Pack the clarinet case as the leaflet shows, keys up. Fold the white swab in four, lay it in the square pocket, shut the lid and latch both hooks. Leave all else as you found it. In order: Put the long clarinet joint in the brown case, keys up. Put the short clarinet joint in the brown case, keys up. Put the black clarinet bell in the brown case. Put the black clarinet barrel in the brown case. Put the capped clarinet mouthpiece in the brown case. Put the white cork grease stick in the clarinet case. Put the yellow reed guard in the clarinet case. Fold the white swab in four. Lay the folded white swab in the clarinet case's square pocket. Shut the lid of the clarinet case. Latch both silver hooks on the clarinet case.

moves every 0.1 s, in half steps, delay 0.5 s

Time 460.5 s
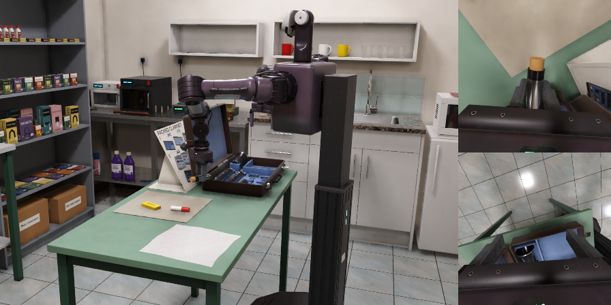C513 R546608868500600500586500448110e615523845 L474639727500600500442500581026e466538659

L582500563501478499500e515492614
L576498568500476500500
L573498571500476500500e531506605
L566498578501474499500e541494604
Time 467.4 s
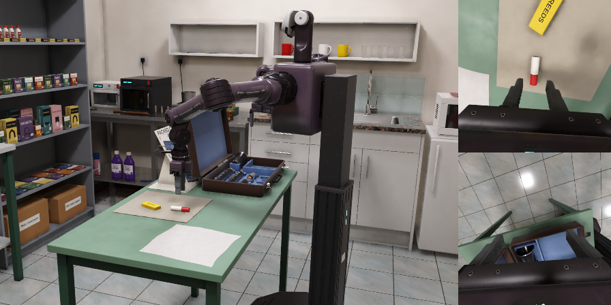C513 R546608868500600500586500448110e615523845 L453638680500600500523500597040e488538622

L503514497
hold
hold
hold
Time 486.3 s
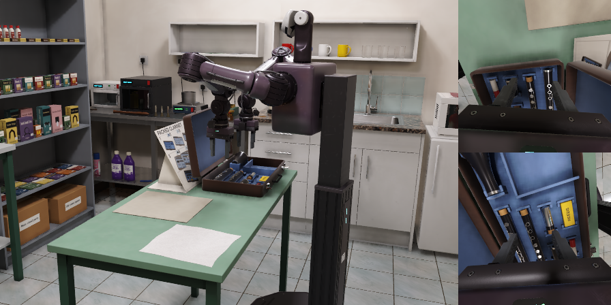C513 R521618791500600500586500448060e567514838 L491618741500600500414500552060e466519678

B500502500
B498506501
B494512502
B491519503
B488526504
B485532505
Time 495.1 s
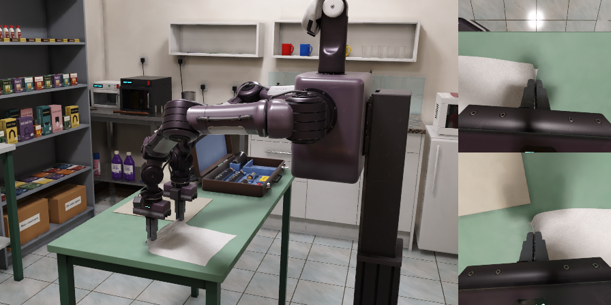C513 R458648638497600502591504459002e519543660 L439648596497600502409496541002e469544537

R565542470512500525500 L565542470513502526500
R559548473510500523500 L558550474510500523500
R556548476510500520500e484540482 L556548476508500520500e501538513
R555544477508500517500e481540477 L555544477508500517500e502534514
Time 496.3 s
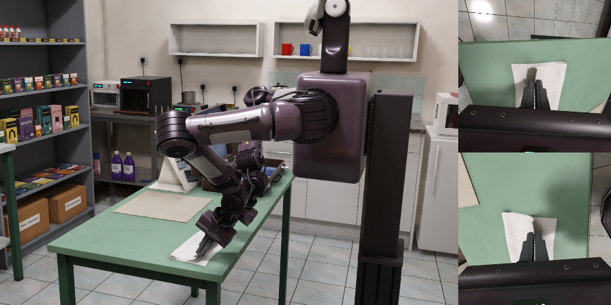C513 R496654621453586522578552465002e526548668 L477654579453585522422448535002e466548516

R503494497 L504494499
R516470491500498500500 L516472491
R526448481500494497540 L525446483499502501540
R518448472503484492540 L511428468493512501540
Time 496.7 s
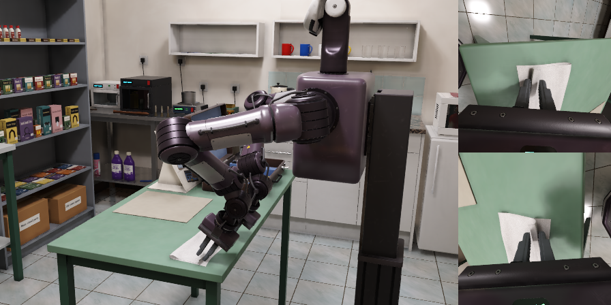C513 R497655620452585523577553465014e527552668 L478655578452585522423447535014e467552515

R504460469508474485532 L491420454487520501540
R493470469508468482500e485462489 L473418446483526499540e505414422
R487478471508466482500 L463422445483528499540e520412406
R487482471506468483500 L460424447482530501540e534430398
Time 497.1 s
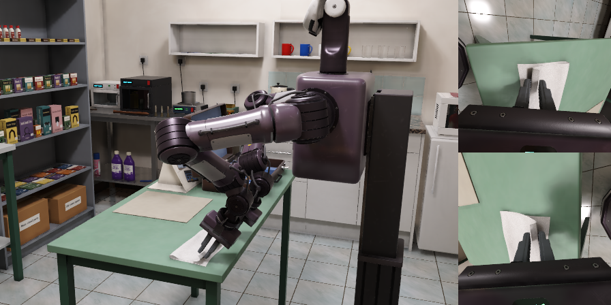C513 R499650618452585521579552467028e527551669 L480649576452585522423447536014e467552512

R488482473506468483500 L460424450480530502540e544444403
R487482474506468483500 L458428454481530503539
R487484474506468483500 L456434461483530505500
R484484474506468483500 L453438467481532506500
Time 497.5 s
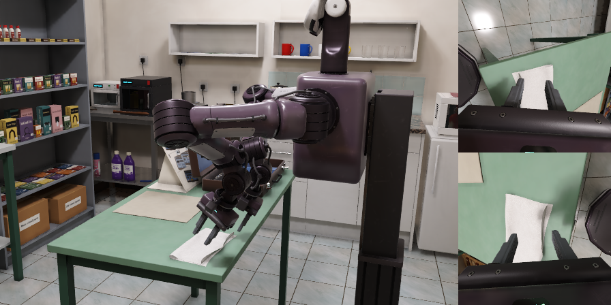C513 R499643613458589517589544486060e525546667 L476634567455587521430451552044e467540501

R481486474505466485500 L450440470481532509500
R478488474505466485500 L450444475483530511500
R478490474505466485500 L450448481484530509500
R477492472503466486500 L450452484483530511500
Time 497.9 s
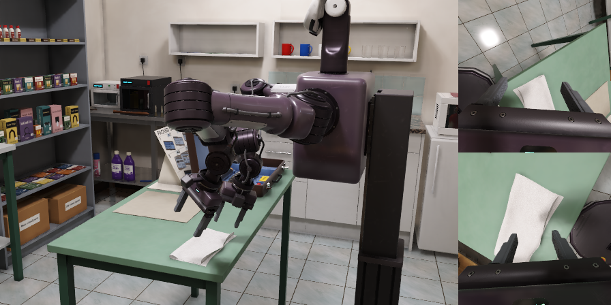C513 R495639606468594511594531514060e522540663 L465616555459589519448460575104e479526475

R474494472502466487500 L448452485484530512500
R470496470500466489500 L450454487485530514500e515488489
R467498470500466489500 L450454489485530514500e512488492
R467500470500464489500 L450454489485530514500
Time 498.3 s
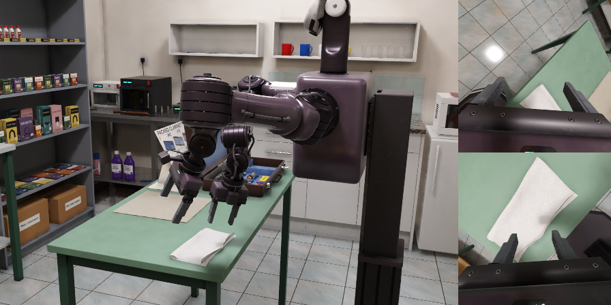C513 R491637600476597509591519536060e520537660 L455605550457589517467467588104e485524468

R467500470499464490500e485490463 L450456489484530512500
R464500470499464490500e485490460 L450454489484530512500
R464500470498464489500 L451454491485530514500
R467500473499468490500 L452456492487528512500
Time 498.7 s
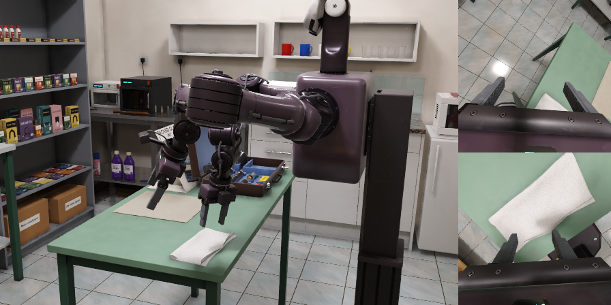C513 R484636594484599505580510559060e516536654 L443595547454587518491476597104e489522464

R471500475500470492500 L455460492488528511500
R477500481500474492500 L464466493490524509500
R484500485500480494500 L471470494491518508500
R493498493 L485482498494510505500
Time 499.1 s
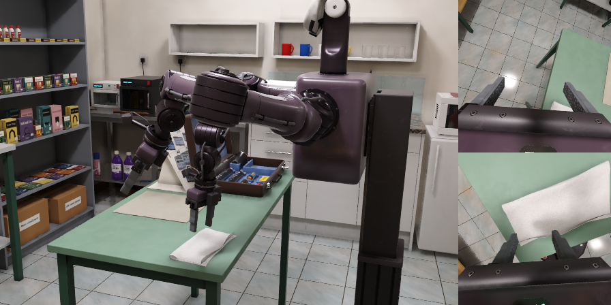C513 R476636587492600501561504579060e513534646 L431586544450585519516488598104e491521462

R500498500
hold
hold
hold
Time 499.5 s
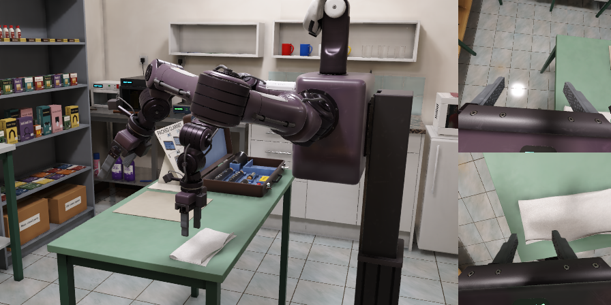C513 R469637582500600500543500590060e510534636 L421578542448582522535498594104e491521462

hold
R504500502 L504498502
R506500503 L506498503
R504500504
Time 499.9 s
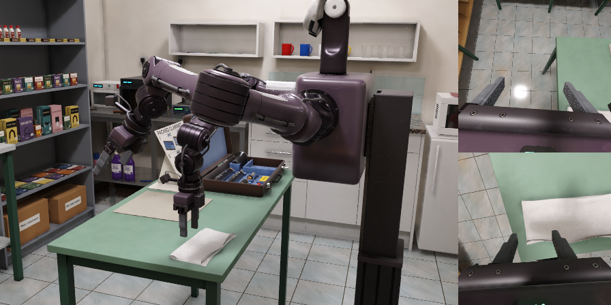C513 R468637581500600500541500591060e509534634 L420577542447582522538500593104e491520462

hold
hold
hold
R502530487501500499493
R500564476503500497500
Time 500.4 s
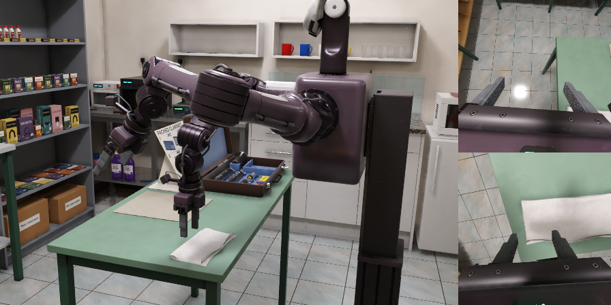C513 R468637581500600500541500591060e509534634 L420577542447582522538500593104e491520462

R498582477504498499493
R498580486503498500493
R500560494501500501493e504554472
R503538500e505542485 L504496504
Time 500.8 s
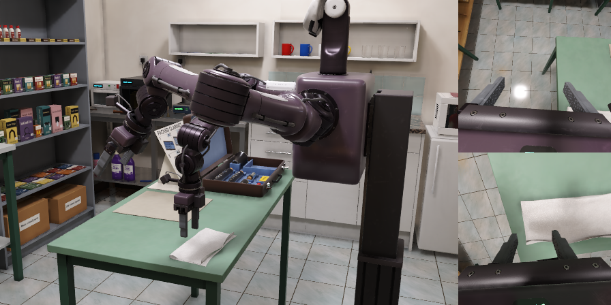C513 R468640581500600501541499591060e509536632 L420577542447582522538500593104e491520462

R506518503500500500493
hold
R504506504501500499493
hold
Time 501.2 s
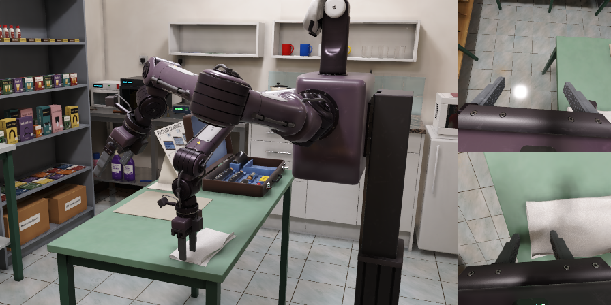C513 R467656577501600503541496591053e509548623 L420577542447582522538500593104e491520462

R505506506501500499493
hold
hold
R505506506503500500493
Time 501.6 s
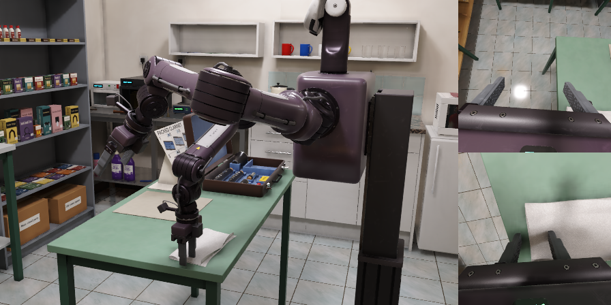C513 R467658576501600502541497591046e509550623 L420576542447582522538500593104e491520462

R505506506
R505506506500500500493
hold
R504506504501500499493
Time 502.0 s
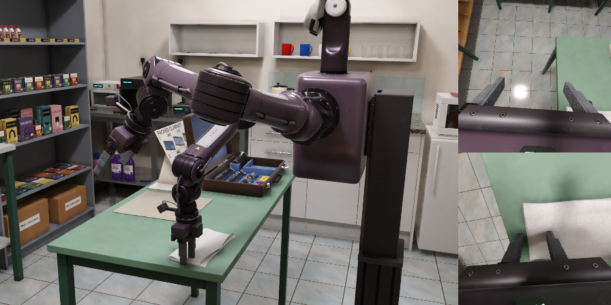C513 R467658576501600503541497591040e509550623 L420577542447582522538500593104e491520462

hold
R503506500499500501493
hold
R504506499499500501494
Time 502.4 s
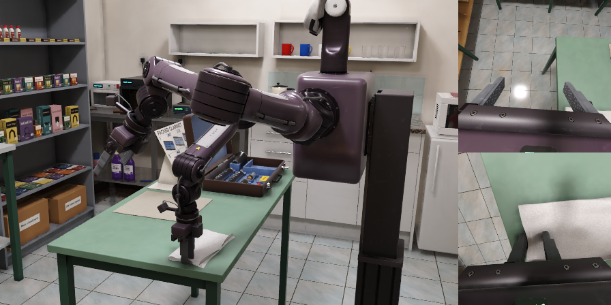C513 R467658576501600503541497591027e509550623 L420577542447582522538500593104e491520462

hold
R503506497499500499496
hold
R504506499499500501496
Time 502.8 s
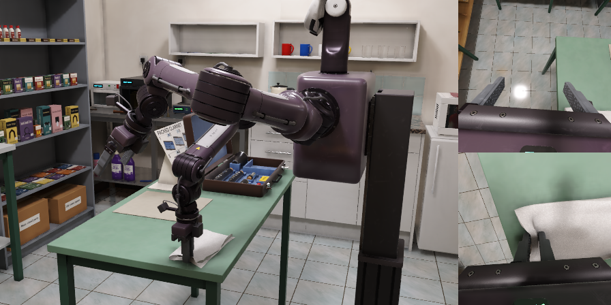C513 R467658577501600504541496591014e509550622 L420576543447582522538500593104e491520462

hold
hold
R509484516493500501500
R517460533487500504500
